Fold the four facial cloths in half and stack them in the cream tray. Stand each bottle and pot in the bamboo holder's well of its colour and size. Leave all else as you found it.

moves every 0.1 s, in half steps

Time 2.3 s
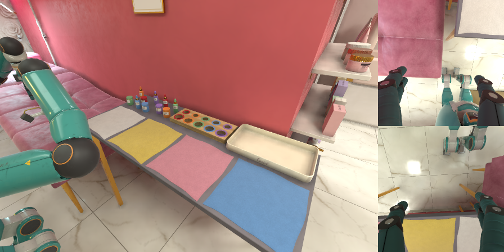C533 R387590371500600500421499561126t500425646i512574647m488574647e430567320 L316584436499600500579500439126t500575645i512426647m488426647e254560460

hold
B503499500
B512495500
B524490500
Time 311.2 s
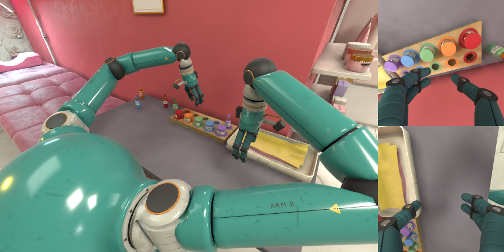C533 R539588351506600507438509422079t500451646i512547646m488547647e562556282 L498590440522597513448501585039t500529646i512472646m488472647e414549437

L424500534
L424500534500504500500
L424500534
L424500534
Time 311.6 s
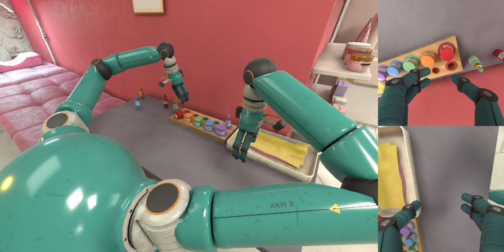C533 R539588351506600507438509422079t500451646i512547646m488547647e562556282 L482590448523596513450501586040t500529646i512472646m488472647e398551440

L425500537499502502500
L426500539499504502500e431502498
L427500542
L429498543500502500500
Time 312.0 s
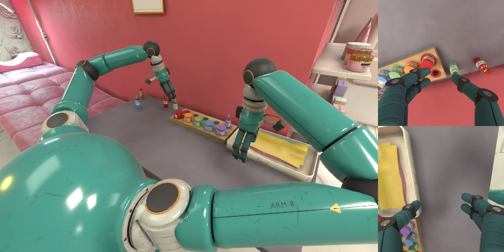C533 R539588351506600507438509422079t500451646i512547646m488547647e562556282 L466590456523597512451501587040t500529646i512472646m488472647e383552440

L429500543500502500500
L429500543502502501500
L427500542502502501500
L426500544
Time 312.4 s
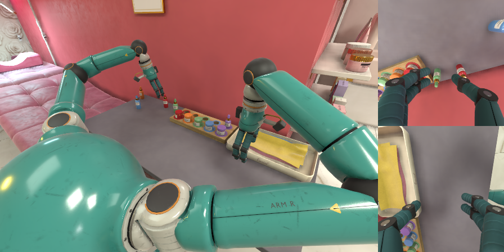C533 R539588351506600507438509422079t500451646i512547646m488547647e562556282 L450589466523596512453500588040t500529646i512472646m488472647e370555438

L428500545499502502500
L429500543
L429500541
L427500542500500500500
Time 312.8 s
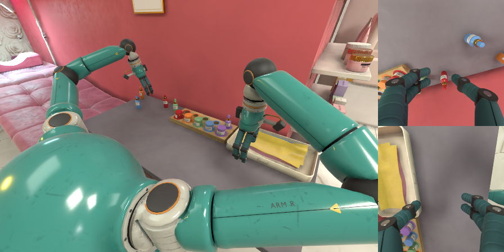C533 R539588351506600507438509422079t500451646i512547646m488547647e562556282 L435589475523597512454500589040t500529646i512472646m488472647e360556435

L427500542
L429502543
L434506541
L438516536
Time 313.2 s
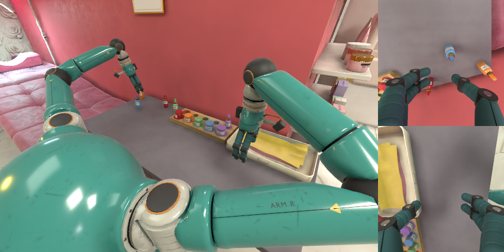C533 R539588351506600507438509422079t500451646i512547646m488547647e562556282 L422590483523597511454501589040t500529646i512472646m488472647e353558431

L456532526
L471548516
L488554508
L497552503
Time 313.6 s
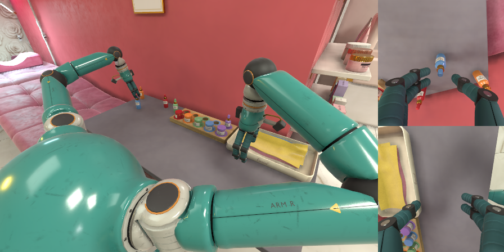C533 R539588351506600507438509422079t500451646i512547646m488547647e562556282 L415601487523597511454501589040t500529646i512472646m488472647e349559429

L500546500
L500542500
L500536500
L500530500
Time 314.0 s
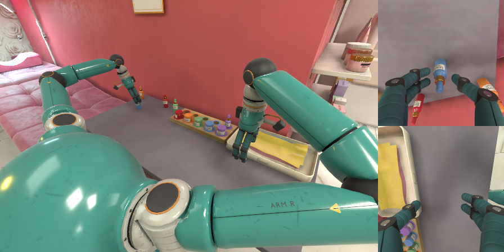C533 R539588351506600507438509422079t500451646i512547646m488547647e562556282 L415609487523597511454501589040t500529646i512472646m488472647e348561429

L500524500
L500518500
L500510500
hold
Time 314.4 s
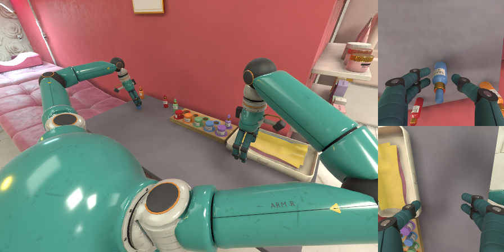C533 R539588351506600507438509422079t500451646i512547646m488547647e562556282 L415612487523597511454501589040t500529646i512472646m488472647e347561429

hold
Lt500495500i500504500m500505500
Li500505500
Lt500495500m500505500
Lt500495500i500505500m500505500
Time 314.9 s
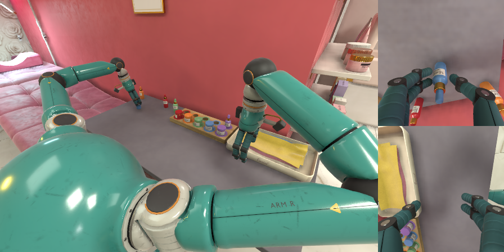C533 R539588351506600507438509422079t500451646i512547646m488547647e562556282 L415612487523597511454501589032t500525646i512475646m488476647e347561429

Lt500495500i500505500m500505500
Lt500495500i500505500m500505500
Lt500495500i500505500m500505500
Lt500499500i500505500m500501500
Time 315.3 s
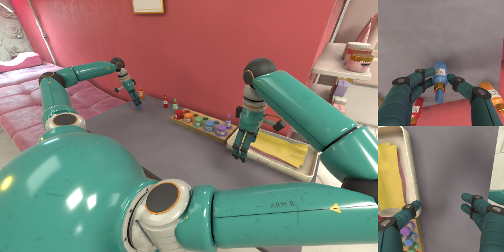C533 R539588351506600507438509422079t500451646i512547646m488547647e562556282 L415612487523597511454501589021t500520646i512481647m488481647e347561429

Lt500498499i500501500m500502499
Lt500495498i500502499m500504498
Lt500491497i500504498m500507498
Li500505498
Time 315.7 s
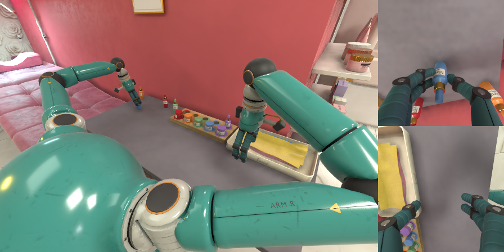C533 R539588351506600507438509422079t500451646i512547646m488547647e562556282 L415612487523597511454501589020t500519646i512482647m488481647e347561429

hold
Lt500492497i500505498m500507498
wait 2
L500492500t500492497i500506498
L500484500
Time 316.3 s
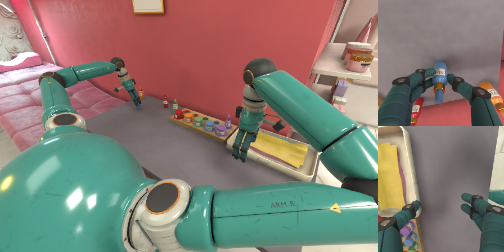C533 R539588351506600507438509422079t500451646i512547646m488547647e562556282 L415611487523597511454501589020t500518645i512482646m488481647e347561429

L500474500m500508497
L500468500
L503462499
L506458496
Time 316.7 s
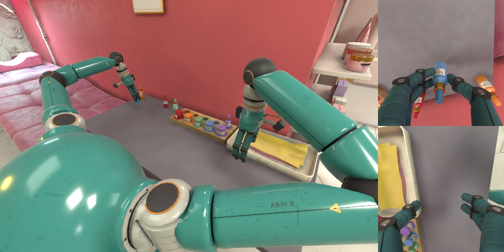C533 R539588351506600507438509422079t500451646i512547646m488547647e562556282 L415604487523597511454501589019t500518645i512482646m488482647e348560429

L514454493
L525454487e518488508
L541462481e522486510
L553470473
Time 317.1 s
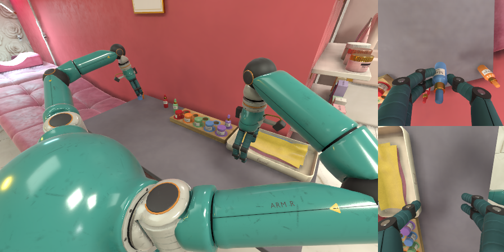C533 R539588351506600507438509422079t500451646i512547646m488547647e562556282 L420596484523597512454500589019t500518645i512482646m488482647e351558431

L562482468
L570488465500502500500
L574494465
L574494465500502500500
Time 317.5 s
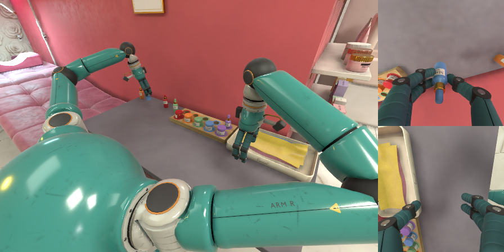C533 R539588351506600507438509422079t500451646i512547646m488547647e562556282 L437593476523597512455500589019t500518645i512482646m488482647e359557434

L573494464
L573494463500502500500
L573494464498504499500e549486513
L574494465
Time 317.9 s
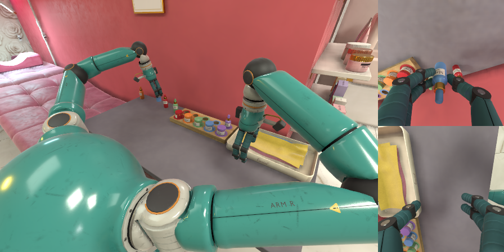C533 R539588351506600507438509422079t500451646i512547646m488547647e562556282 L452592468523597510457501590019t500518645i512482646m488482646e369555438

L573494464501502498500
L574496465501504498500
L574498467
L575500468500502500500
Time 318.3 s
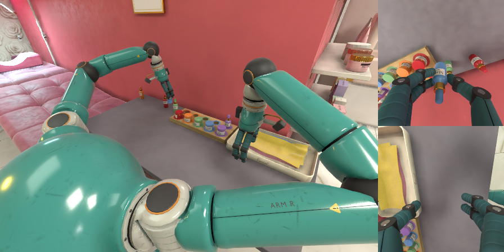C533 R539588351506600507438509422079t500451646i512547646m488547647e562556282 L469591461524597510458500591019t500518645i512482646m488482646e382554441

L575500470500502500500
L575502470500504500500
L577502470
L577502470501502498500
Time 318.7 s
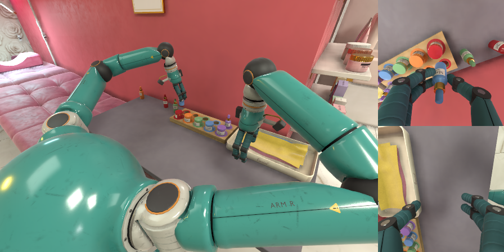C533 R539588351506600507438509422079t500451646i512547646m488547647e562556282 L485592454523597510460500592019t500518645i512482646m488482646e397553441

L575502470501502498500e568492491
L575504470e569492487
L575504468500502500500e571494483
L574504467
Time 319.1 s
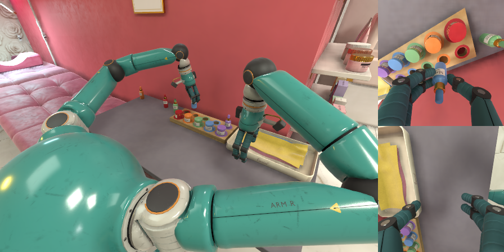C533 R539588351506600507438509422079t500451646i512547646m488547647e562556282 L501592447524597509461500592019t500518645i512482646m488482646e412552438

L573504464
L569504463
L565506461501502498500
L560508463
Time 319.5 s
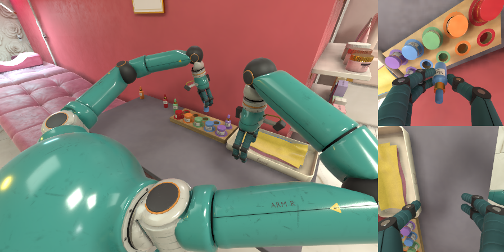C533 R539588351506600507438509422079t500451646i512547646m488547647e562556282 L516594439524597509462500593019t500518645i512482646m488482646e427552433

L554512467
L546518470
L534526478
L524532485
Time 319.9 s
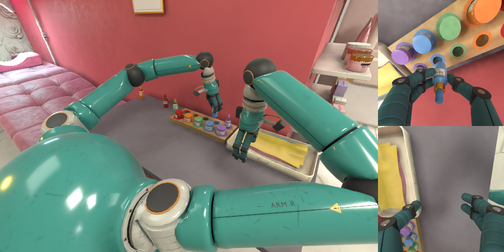C533 R539588351506600507438509422079t500451646i512547646m488547647e562556282 L524598434524597509462500593019t500518645i512482646m488482646e436554428

L515532491
L509530495
L503526497
L501520498
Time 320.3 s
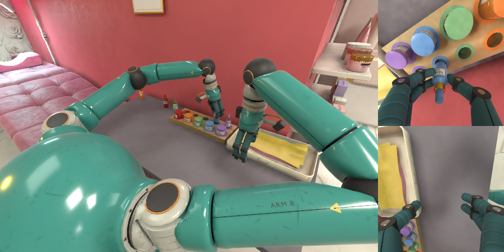C533 R539588351506600507438509422079t500451646i512547646m488547647e562556282 L527604433524597509462501593019t500518645i512482646m488482646e438557428

L500510500
hold
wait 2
L497502501
L497506501
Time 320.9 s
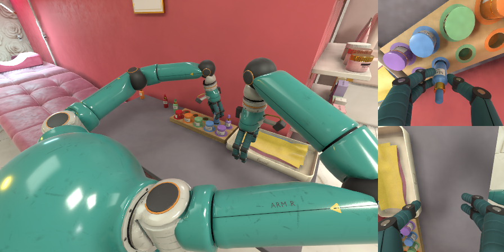C533 R539588351506600507438509422079t500451646i512547646m488547647e562556282 L527606432524597509462501593019t500518645i512482646m488482646e438558429

L500508500
L500510500
L500510500
L500510500
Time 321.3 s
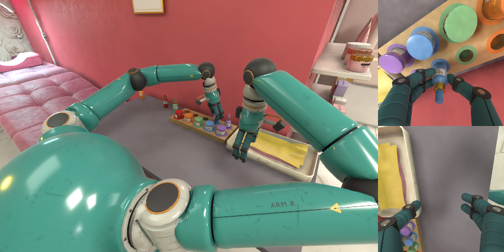C533 R539588351506600507438509422079t500451646i512547646m488547647e562556282 L526608433524597509462501593019t500518645i512482646m488482646e438559429

L500508500
L500510500
L500510500
L500508500
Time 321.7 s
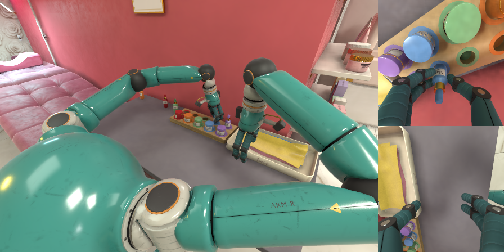C533 R539588351506600507438509422079t500451646i512547646m488547647e562556282 L526610433524597509462501593019t500518645i512482646m488482646e438560429

L500508500
L500506500
L500504500
hold
hold
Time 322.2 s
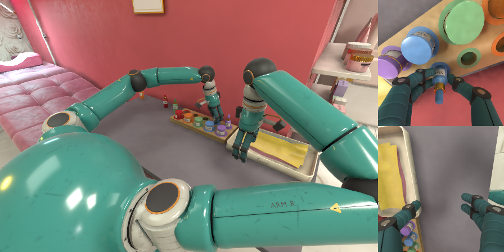C533 R539588351506600507438509422079t500451646i512547646m488547647e562556282 L526611433524597509462501593020t500519645i512482646m488481647e438561430

L500502500t500496499i500503499m500503499
Lt500500501i500500501m500500501
Lt500502500i500498500m500499500
Lt500503500i500497500m500497500
Lt500504499i500496499m500496499
Lt500505500i500494500m500494500
Lt500504500i500496500m500496500
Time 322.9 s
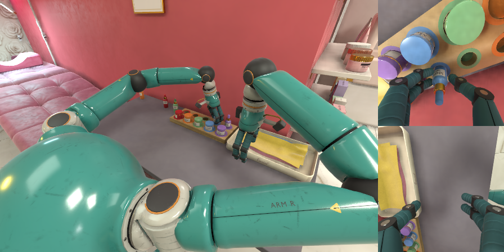C533 R539588351506600507438509422079t500451646i512547646m488547647e562556282 L526611433524597509462501593029t500524645i512478646m488477646e438561430

Lt500503500
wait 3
Li500499500
hold
hold
L500494500
L500486500
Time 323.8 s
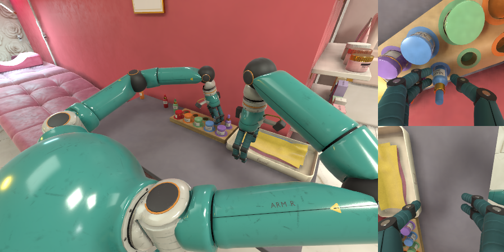C533 R539588351506600507438509422079t500451646i512547646m488547647e562556282 L526611433524597509462501593034t500527645i512475646m488475647e438561430

L500478500
L500472500
L500466500
L500460500
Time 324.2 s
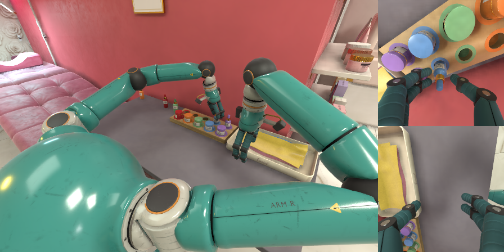C533 R539588351506600507438509422079t500451646i512547646m488547647e562556282 L526606433524597509462501593035t500527645i512475646m488475647e438558429

L498454499
L496448500
L484450511
L472454523
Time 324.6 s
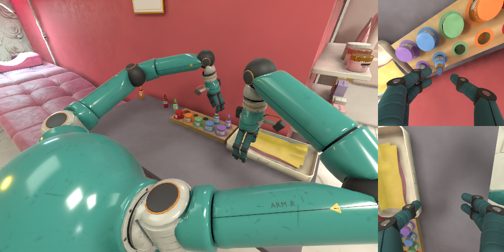C533 R539588351506600507438509422079t500451646i512547646m488547647e562556282 L526596433524597509463501593035t500527645i512475646m488475647e437553427

L459470532
L451486537t500503500i500497500m500497500
L445498539
L445500539t500502500
